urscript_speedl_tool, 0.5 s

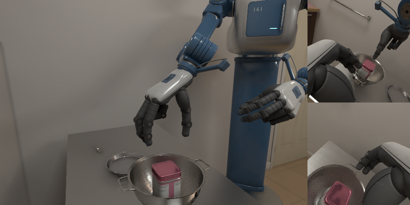R 37 225 557, 0 100 0, -92 0 -40, 107, tips 21 2 177, 33 131 178, 9 131 178, -14 57 94, -30 55 85. L 323 188 681, -78 53 33, 39 1 92, 98, tips 21 -7 177, 34 -126 178, 9 -126 178, -14 -57 94, -31 -56 85. Camera 1324, 0 22 97, 100 1 0

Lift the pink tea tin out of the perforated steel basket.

speedl(in_tool([-0.001, 0.001, 0.076, 0.00, 0.00, 0.00]), a=5) # right
rq_move(54) # right
set_thumb([0.000, 0.000, 0.000]) # right
set_index([0.000, 0.000, 0.000]) # right
set_middle([0.000, 0.000, 0.000]) # right
set_ring([0.000, 0.000, 0.000]) # right
set_little([0.000, 0.000, 0.000]) # right
speedl(in_tool([-0.064, 0.000, 0.040, 0.00, 0.00, 0.00]), a=5) # left
rq_move(71) # left
set_thumb([0.000, 0.000, 0.000]) # left
set_index([0.000, 0.000, 0.000]) # left
set_middle([0.000, 0.000, 0.000]) # left
set_ring([0.000, 0.000, 0.000]) # left
set_little([0.000, 0.000, 0.000]) # left
